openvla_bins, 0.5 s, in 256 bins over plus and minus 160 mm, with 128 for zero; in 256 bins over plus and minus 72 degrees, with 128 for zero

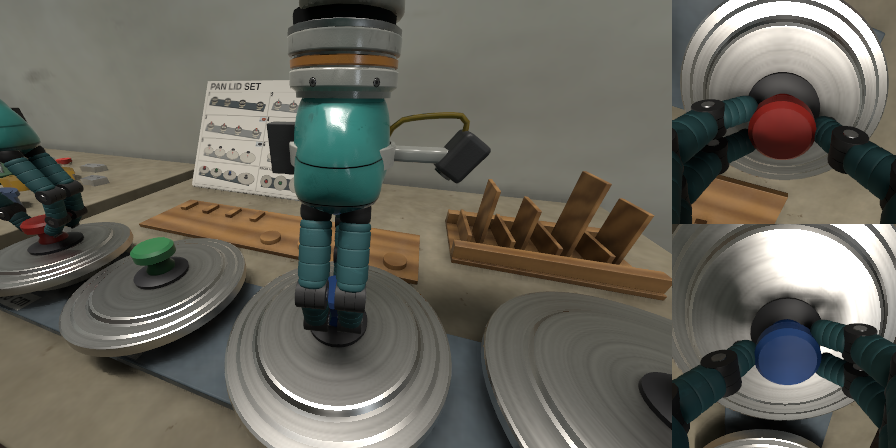R 3 56 209, -1 88 47, -13 47 -87, 32, tips 0 -24 145, 12 24 146, -12 26 147. L -388 -4 318, 0 87 49, -100 -1 2, 31, tips 0 25 145, 12 -24 146, -12 -23 147. Base. Head 19 29. Camera 235, 0 -87 -48

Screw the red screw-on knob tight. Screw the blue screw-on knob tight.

129 129 127 127 216 176 33 128 132 126 128 124 126 128 124 126 128 128 128 128 218 178 33 128 128 128 128 128 128 128 129 128 128 128 128 128 128
